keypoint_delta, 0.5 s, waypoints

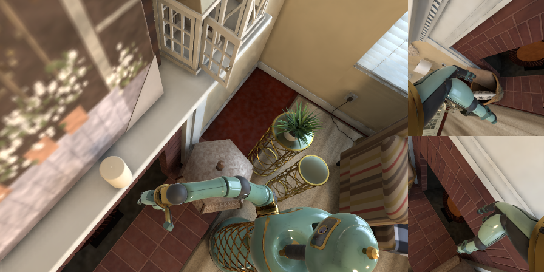R -86 873 113, 11 98 -14, -94 15 31, 49, tips 15 -2 104, 18 92 103, 5 27 62. L -45 848 -281, 0 100 0, 99 0 16, 81, tips 13 10 103, 18 -89 104, 3 -90 105. Camera 2100, 8 92 39, 100 -9 0

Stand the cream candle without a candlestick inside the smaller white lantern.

R542487524413504456449487527t500500500i500500500m500506493 L501500500499500499499500499
